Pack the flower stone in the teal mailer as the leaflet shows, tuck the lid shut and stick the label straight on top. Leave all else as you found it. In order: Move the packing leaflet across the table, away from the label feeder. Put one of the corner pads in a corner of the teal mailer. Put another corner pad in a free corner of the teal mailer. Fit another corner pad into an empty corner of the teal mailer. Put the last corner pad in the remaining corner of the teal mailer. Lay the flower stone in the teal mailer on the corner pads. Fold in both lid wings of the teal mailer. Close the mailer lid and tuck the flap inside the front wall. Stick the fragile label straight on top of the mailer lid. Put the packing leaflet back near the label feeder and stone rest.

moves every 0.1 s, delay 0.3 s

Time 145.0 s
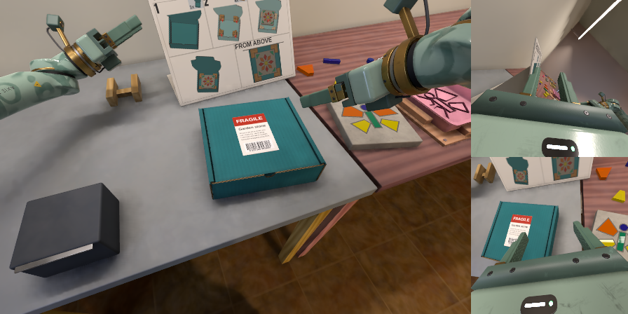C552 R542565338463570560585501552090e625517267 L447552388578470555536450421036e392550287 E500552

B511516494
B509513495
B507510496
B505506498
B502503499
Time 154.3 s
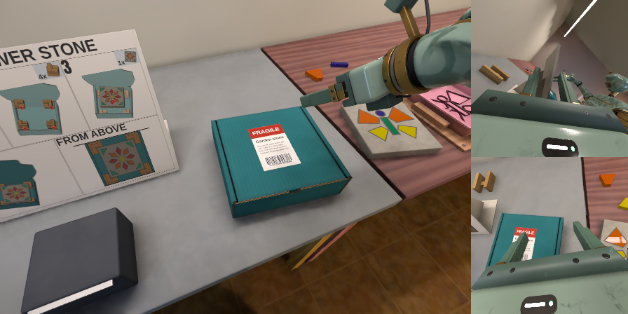C552 R542564338463570560585501552090e624517267 L375552318581468549530450419036e361539231 E500552

L477499479497500507540
L482498476496500509516
L488498477496500510500
L493499483497500508500
hold
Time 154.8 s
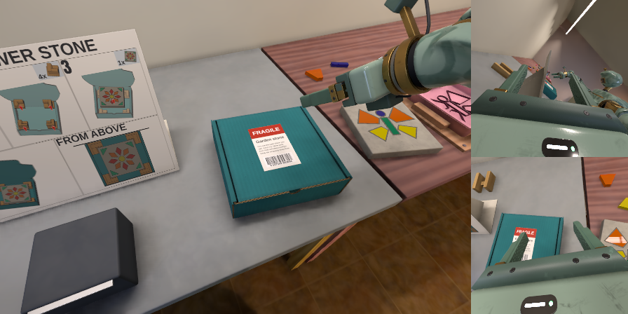C552 R542564338463570560585501552090e624517267 L359551308583476550534450420090e361539231 E500552

hold
hold
hold
hold
hold
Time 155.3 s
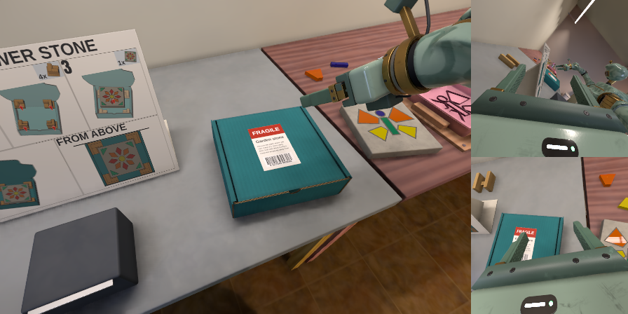C552 R542565338463570560585501552090e624517267 L356551303585485551538450422090e361538228 E500552

hold
hold
hold
hold
hold
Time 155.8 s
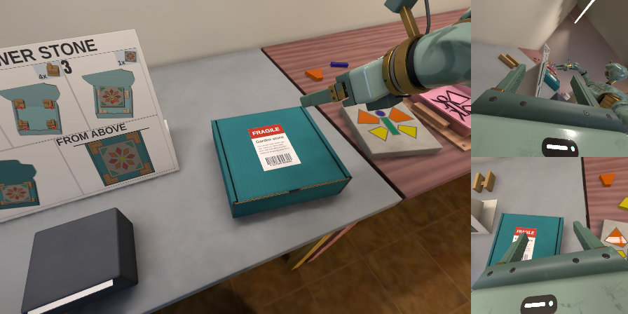C552 R542564338463570560585501552090e624517267 L356551303585485551538450422090e361538228 E500552

hold
hold
hold
hold
hold
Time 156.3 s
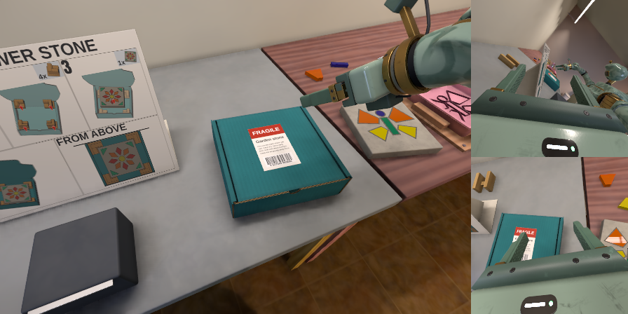C552 R542564338463570560585501552090e624517267 L356551303585485551538450422090e361538228 E500552

done
